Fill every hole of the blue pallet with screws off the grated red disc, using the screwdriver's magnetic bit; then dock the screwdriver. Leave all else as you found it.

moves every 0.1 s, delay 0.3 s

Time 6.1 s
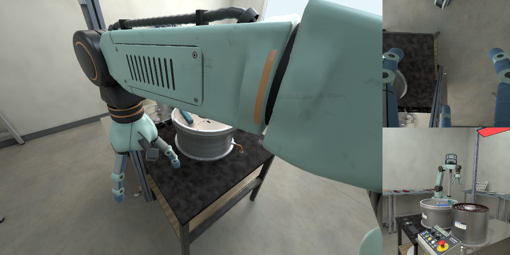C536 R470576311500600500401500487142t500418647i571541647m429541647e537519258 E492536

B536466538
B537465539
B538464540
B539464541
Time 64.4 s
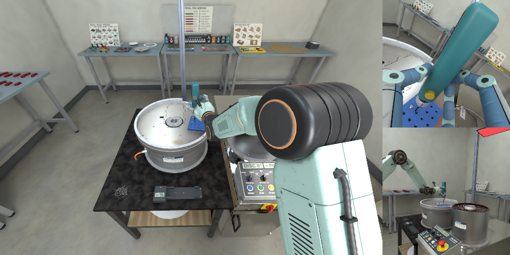C543 R509604409474512596597500526023t500467646i507511641m492511642e541535289 E499543

R535467493500506500500
R542474493500507500500
R546479492500508500500
R547483491500509501500
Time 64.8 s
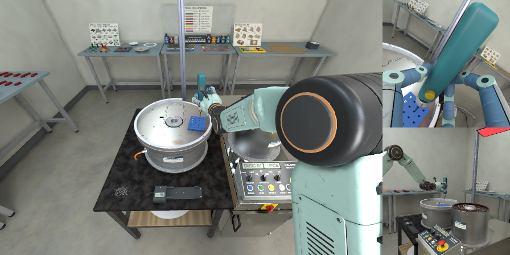C543 R519590408479512597598500521023t500467646i507511641m492511642e545528280 E499543

R548486491500509501500
R549488491500509500500
R549491491500509499500
R549492491500510500500
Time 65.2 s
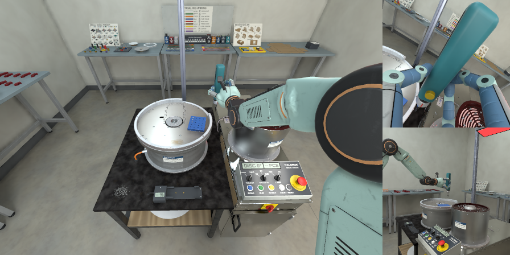C543 R539582404491512599600501509023t500467646i507511641m492511642e550523272 E499543

R550494491500510500500
R550496491501510500500
R550498491501510500500
R549499491500509500500
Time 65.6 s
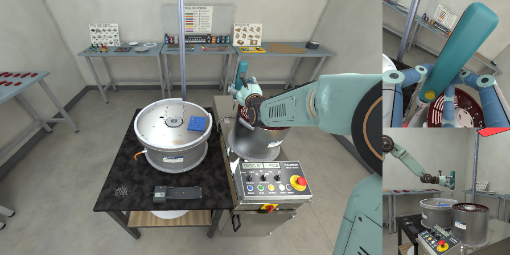C543 R561578400504512599600500496023t500467646i507511641m492511642e554520267 E499543

R550499491500509500500
R548502492500509500500
R539512493500508500500
R528520495500506500500
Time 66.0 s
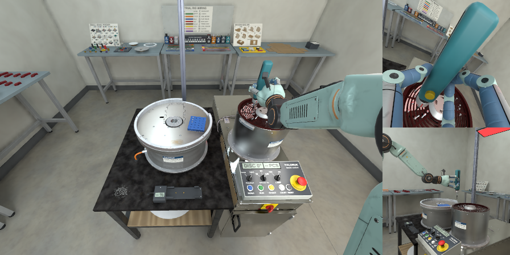C543 R583578395518511598598500482023t500467646i507511641m492511642e557520266 E499543

R515521497500504500500
R505517499
R500508499
hold
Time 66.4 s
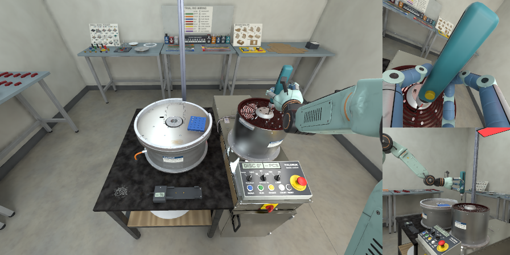C543 R599584393527512596596500473023t500467646i507511641m492511642e560522270 E499543

hold
hold
R499506500
R498511500
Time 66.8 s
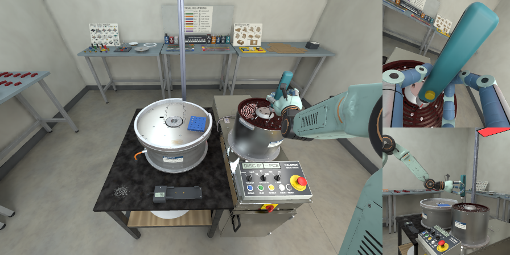C543 R599587392528512595596500472023t500467646i507511641m492511642e561523272 E499543

R499512500
R499509500
R500506499
R500502499
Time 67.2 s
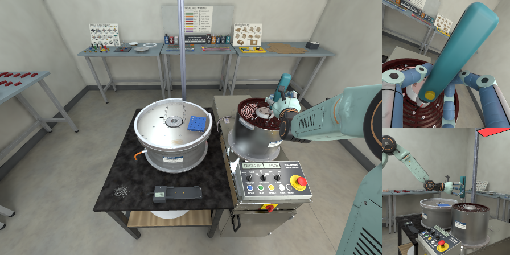C543 R599591392528511595596500472023t500467646i507511641m492511642e561524274 E499543

R500500500
hold
R500497500
R500492500
R500481500
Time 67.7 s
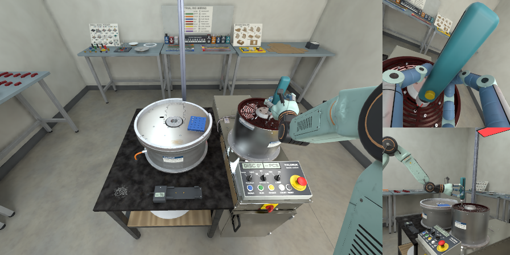C543 R599592392528511595596500472023t500467646i508511641m492511642e561525275 E499543

R497473500500499500500
R485470501500497500500
R471472503500495500500
R458482505500492500500
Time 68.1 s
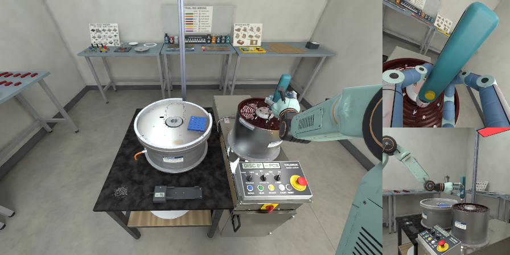C543 R599587392528512595596500472023t500467646i507511641m492511642e560522270 E499543

R450494506500491500500
R448500507500491500500
R448500507500490500500
R447500507500489500500
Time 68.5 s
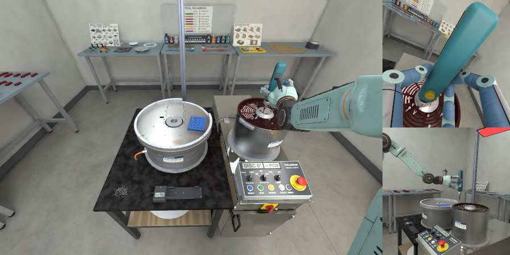C543 R584578394519512597598500480023t500467646i507511641m492511642e556519266 E499543

R448501506501490500500
R448504506501490501500
R448506507500490501500
R448508507500490500500
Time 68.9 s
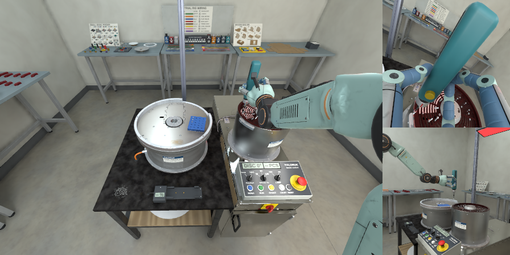C543 R561578398505512599600500495023t500467646i507511641m492511642e552520267 E499543

R449509506500490500500
R449511506500491500500
R449512506500491500500
R450514506500491500500
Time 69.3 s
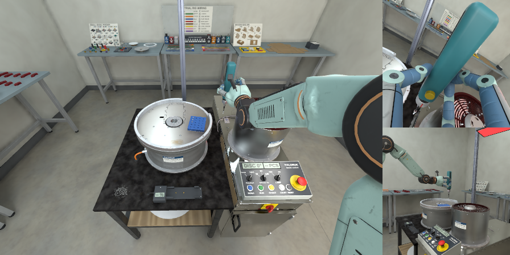C543 R538581401491512599600500509023t500467646i507511641m492511642e549522271 E499543

R453516506500492500500
R462523505500493500500
R474530503500495500500
R487528501
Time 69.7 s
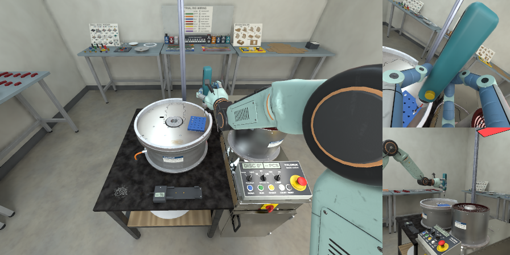C543 R515587404479512597598500521023t500467646i507511641m492511642e543527278 E499543

R497519500
R501509499
hold
hold
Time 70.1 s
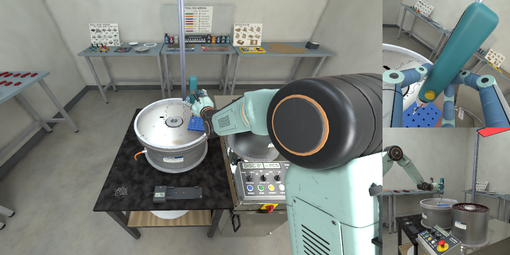C543 R505598405474512596596500527023t500467646i507511641m492511642e540532285 E499543

hold
R497500501
R494501502
R495503501
R497504500
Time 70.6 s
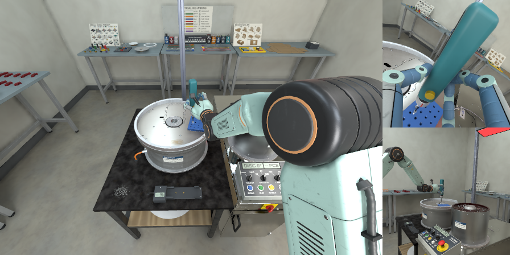C543 R505600405473512596596500527023t500467646i507511641m492511642e540533286 E499543

R499504500
R500504500
R500506500
R500507500
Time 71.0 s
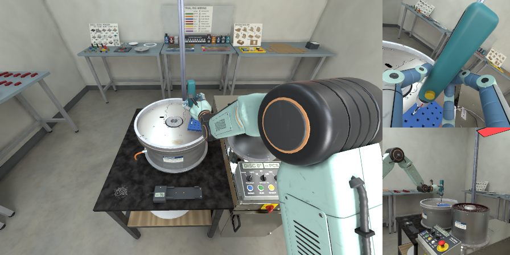C543 R504601406473512596596500527023t500467646i507511641m492511642e539534287 E499543

R500507500
R500505500
R502502499
R504500499
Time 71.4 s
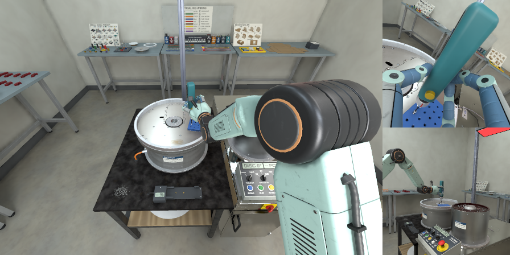C543 R503604406473512596596500527023t500467646i507511641m492511642e538535289 E499543

R507500498
R508500498
R509498498
R510495498
